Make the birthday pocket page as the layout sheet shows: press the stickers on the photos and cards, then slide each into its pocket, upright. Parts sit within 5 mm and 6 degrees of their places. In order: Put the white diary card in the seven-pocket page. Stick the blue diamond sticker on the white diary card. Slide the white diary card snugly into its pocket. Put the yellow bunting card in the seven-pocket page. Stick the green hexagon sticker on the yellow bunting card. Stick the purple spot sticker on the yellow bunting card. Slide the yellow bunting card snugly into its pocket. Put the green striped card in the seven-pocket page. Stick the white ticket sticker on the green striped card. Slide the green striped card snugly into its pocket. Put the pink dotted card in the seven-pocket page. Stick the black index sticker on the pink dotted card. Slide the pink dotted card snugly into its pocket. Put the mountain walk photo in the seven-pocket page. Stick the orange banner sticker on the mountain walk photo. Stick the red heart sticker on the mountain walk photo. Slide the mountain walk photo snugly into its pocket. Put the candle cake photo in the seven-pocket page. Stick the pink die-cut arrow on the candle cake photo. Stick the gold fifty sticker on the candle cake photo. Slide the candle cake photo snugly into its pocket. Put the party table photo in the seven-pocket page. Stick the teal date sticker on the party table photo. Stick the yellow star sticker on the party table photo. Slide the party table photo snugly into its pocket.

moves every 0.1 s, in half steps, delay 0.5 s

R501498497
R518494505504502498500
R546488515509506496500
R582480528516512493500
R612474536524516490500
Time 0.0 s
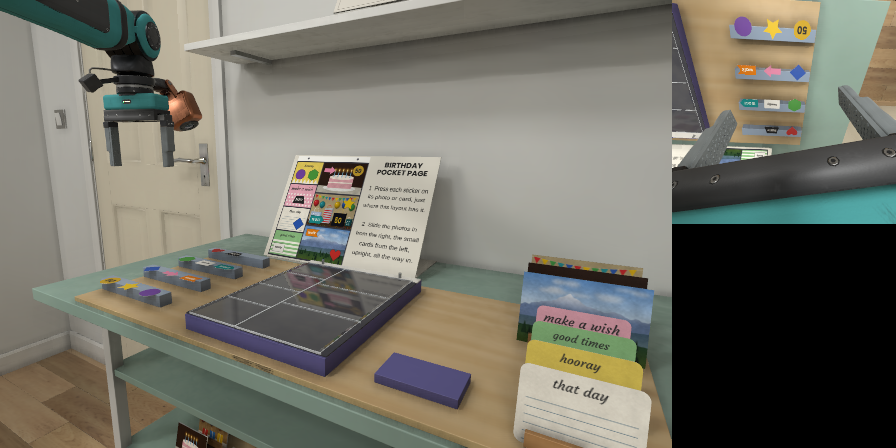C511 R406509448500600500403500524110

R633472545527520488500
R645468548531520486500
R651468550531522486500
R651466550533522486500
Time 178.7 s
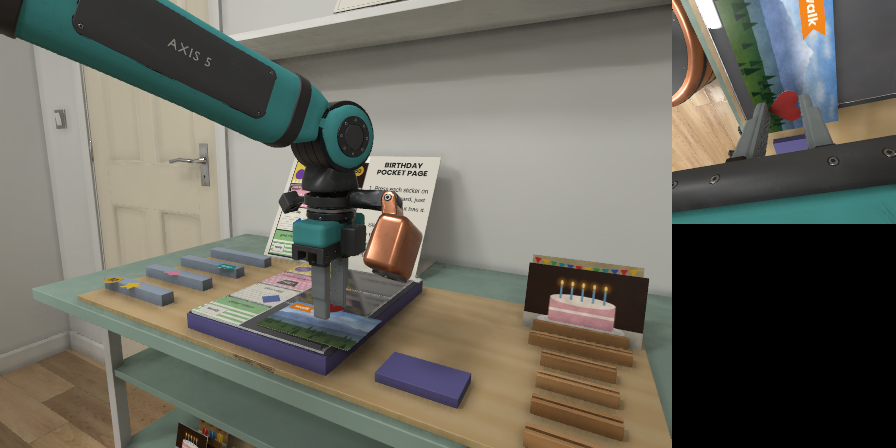C511 R501556382499600501549500587033

hold
hold
hold
R498496501
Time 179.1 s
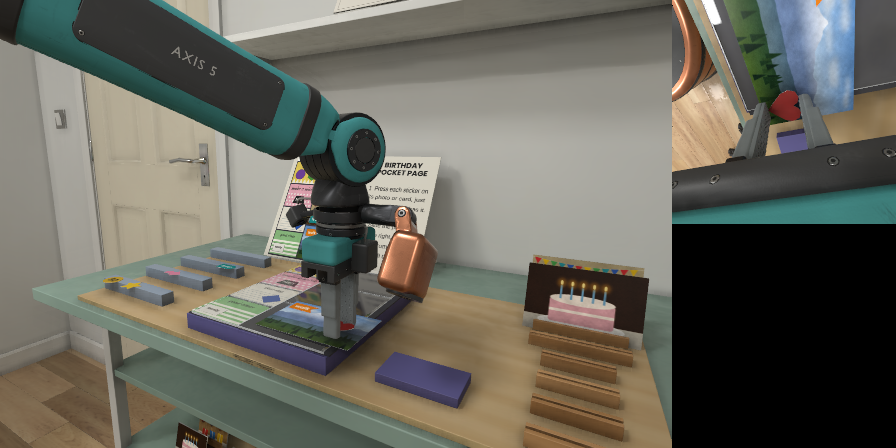C511 R503559378500600500549500587033

R496498502
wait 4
R497500497
R497506497
R497508497500502500500
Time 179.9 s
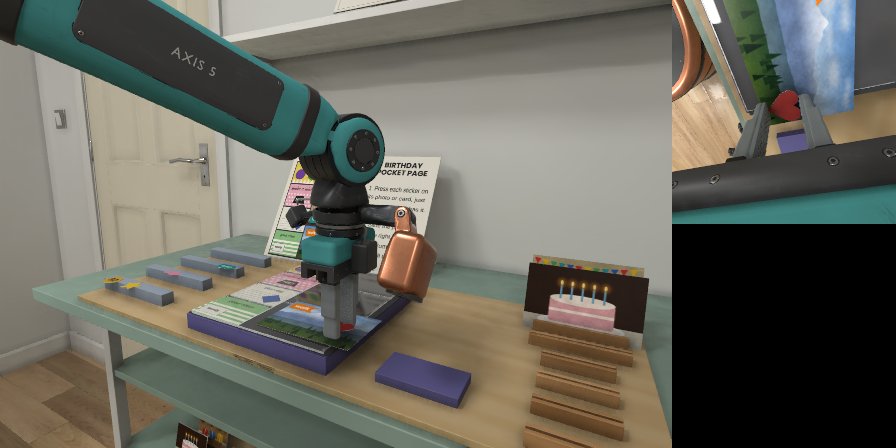C511 R503559378500600500549500587033

R497510497
hold
R497502499500500500503
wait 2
R499494498
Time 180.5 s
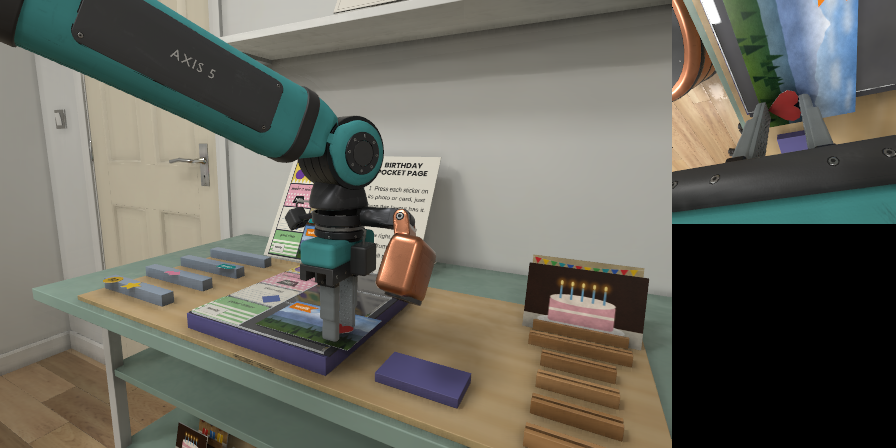C511 R503560378500600500549500587033

R499492498
R499490498
R497492499500500500464
R494494501
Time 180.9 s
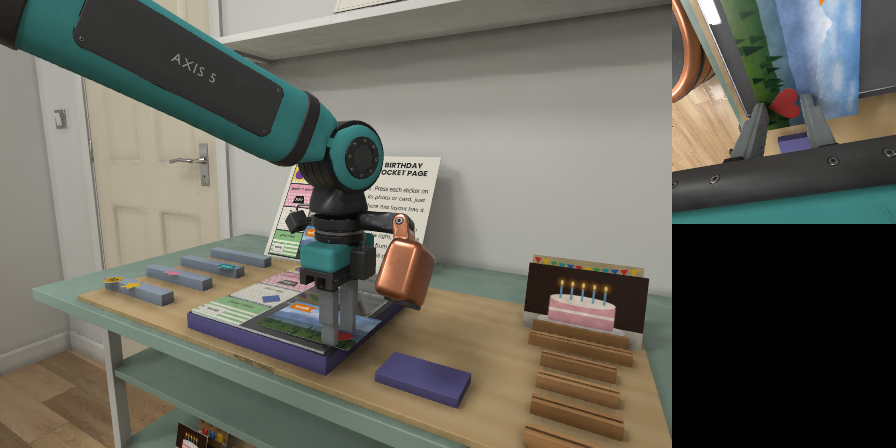C511 R503561378500600500550500587036

R489498500
hold
R494502501
R497506499
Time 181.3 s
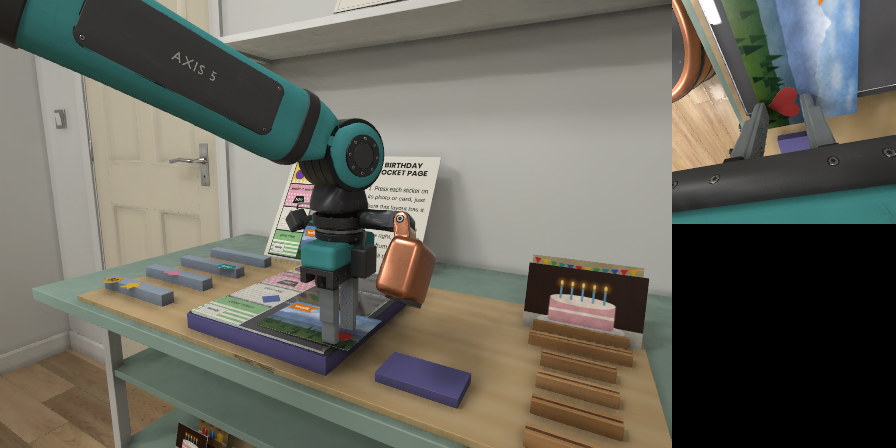C511 R503561378500600500550500587036

R497508499
R497506499
hold
R497502499
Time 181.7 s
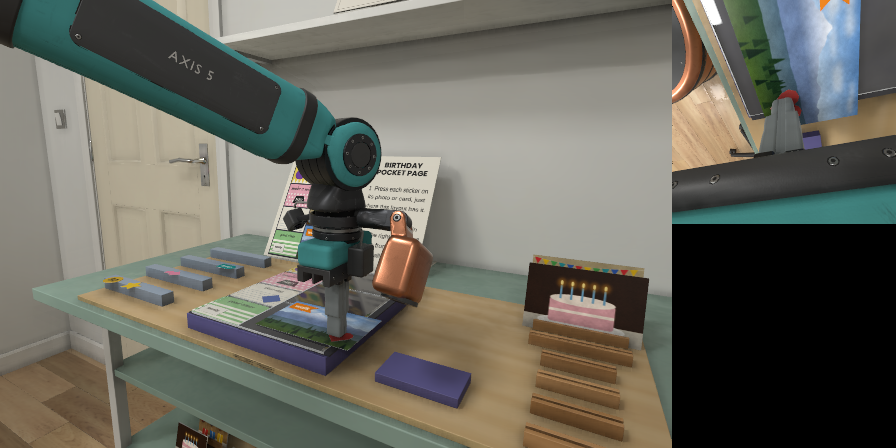C511 R502561378500600500550500587000

hold
hold
R512488503
R528476510
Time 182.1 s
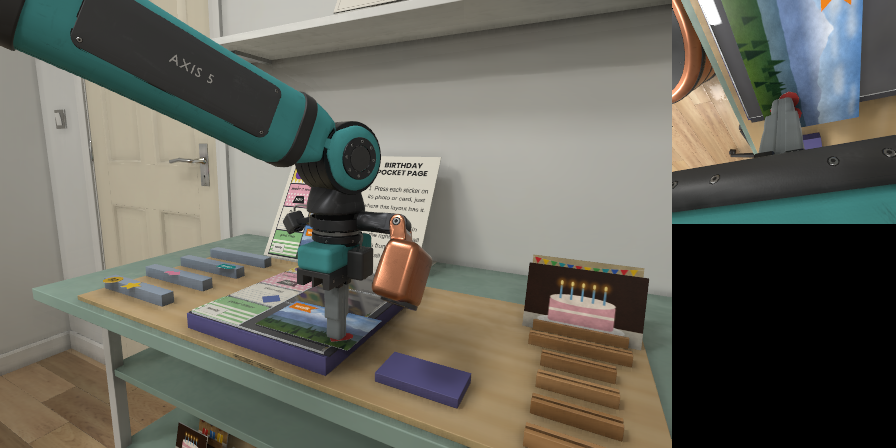C511 R502562379500600500550500587000

R543474514
R547480517500502500540
R535492511500502500540
R520496506500500500540
R507498501502500499540
R500496500501500497540
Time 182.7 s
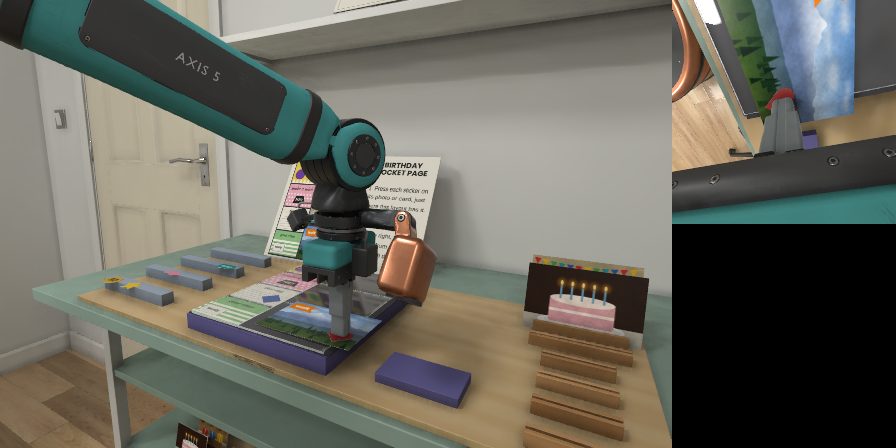C511 R504560379500600500550500587000

R499496498499500498540
R497496499500500500522
R497498499500500500500
hold
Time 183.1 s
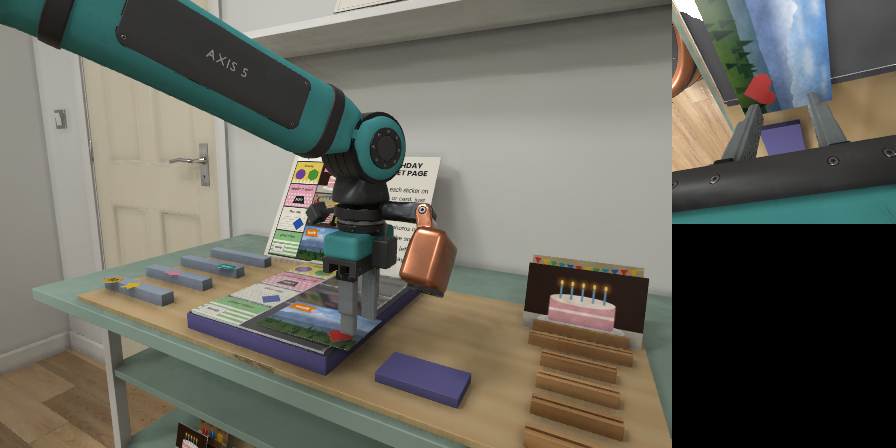C511 R510559381499600500550501587058

hold
hold
R500506500
R500512500
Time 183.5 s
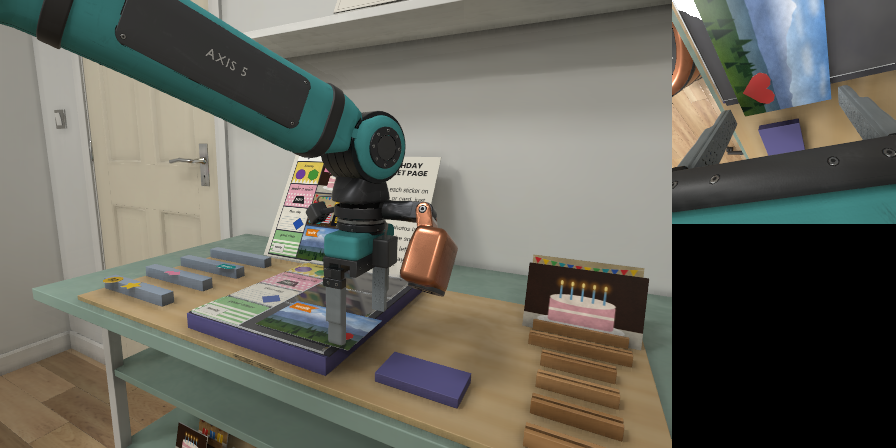C511 R510559381500600500550500587110

R500518500
R499518498
R499512498
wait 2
R497498499
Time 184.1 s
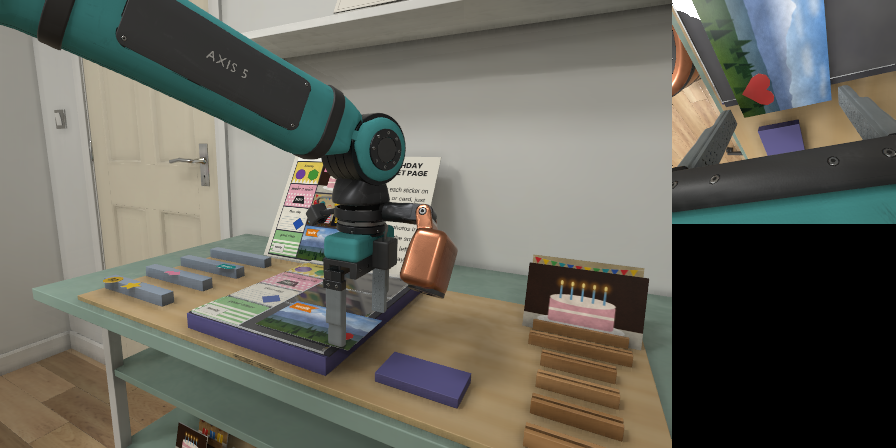C511 R510560381500600500550500587110

R497498499500500500497
hold
R497498499500500500497
hold
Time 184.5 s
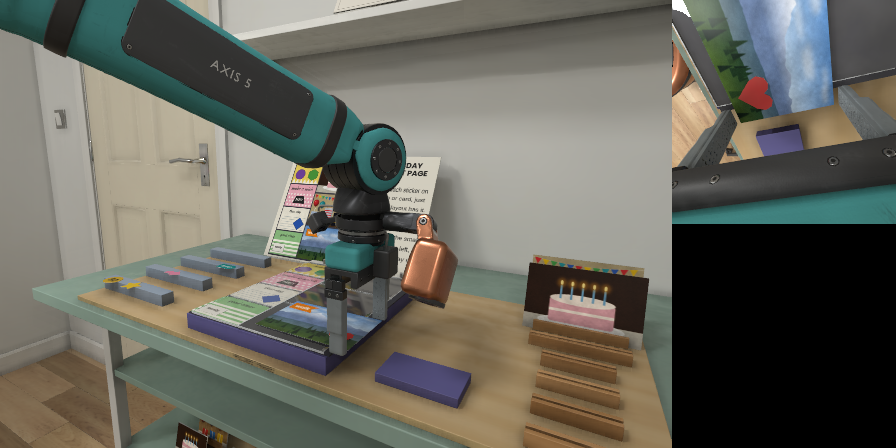C511 R510562381500600500550500587110

R497496499500500500497
hold
R497496499502500499497
hold
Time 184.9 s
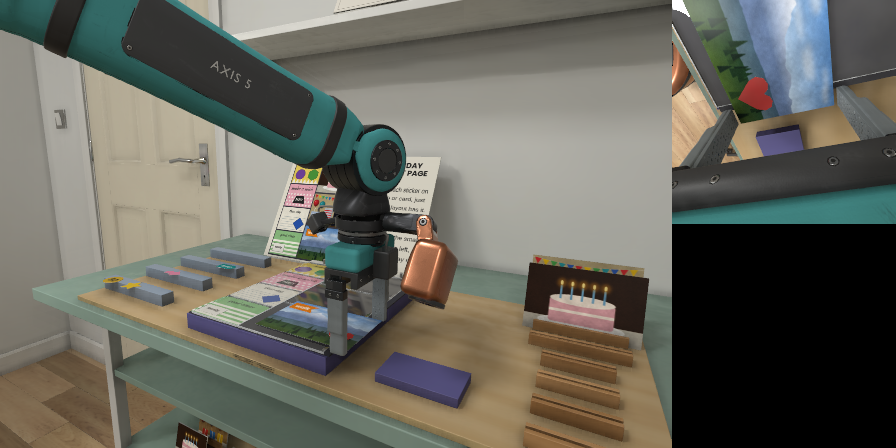C511 R510562381500600500550500587107

hold
hold
R505490496
R516478487499500498500
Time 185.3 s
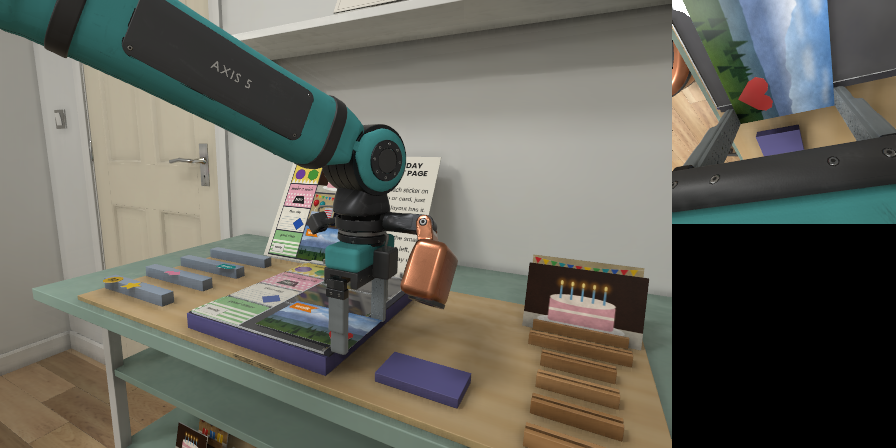C511 R510562381500600500550500587101

R536472471
R562476451497500497500
R583486435
R599492426498500495500
R600496424
